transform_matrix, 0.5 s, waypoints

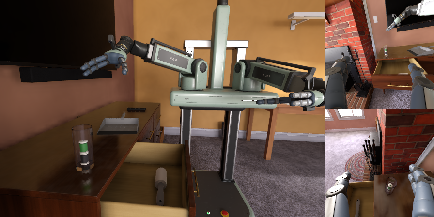R 495 -532 342, 86 -9 -50, -9 -100 2, 126, tips 0 -75 146, 12 74 147, -12 74 147. L 524 53 252, 15 -99 -7, -97 -13 -22, 126, tips 0 75 145, 12 -74 147, -12 -74 147. Camera 1099 -296 336, -98 -5 -20, -5 100 2
right matrix: 0.496 -0.093 0.864 0.495 -0.032 -0.996 -0.088 -0.532 0.868 0.016 -0.496 0.342; gripper: 0.126; thumb: 0.000 -0.075 0.146; index: 0.012 0.074 0.147; middle: -0.012 0.074 0.147
left matrix: -0.204 -0.968 0.145 0.524 -0.099 -0.127 -0.987 0.053 0.974 -0.216 -0.070 0.252; gripper: 0.126; thumb: 0.000 0.075 0.145; index: 0.012 -0.074 0.147; middle: -0.012 -0.074 0.147

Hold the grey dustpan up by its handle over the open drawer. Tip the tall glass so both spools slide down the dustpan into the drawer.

right matrix: 0.496 -0.093 0.863 0.494 -0.031 -0.996 -0.089 -0.532 0.868 0.017 -0.497 0.210
left matrix: -0.203 -0.968 0.145 0.524 -0.099 -0.127 -0.987 0.053 0.974 -0.215 -0.070 0.120
